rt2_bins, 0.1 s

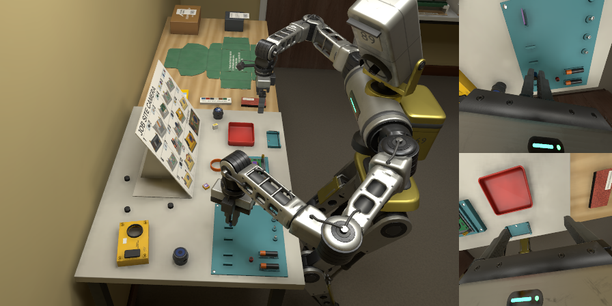R 362 -270 124, 1 0 -100, 1 -100 0, 110. L 455 272 90, 0 0 -100, -92 38 0, 9. Base. Camera 476 947 942, 0 -75 -67, -100 -3 4

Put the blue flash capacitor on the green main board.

0 128 128 128 128 128 128 0 123 111 129 128 128 106 255 128 128 128
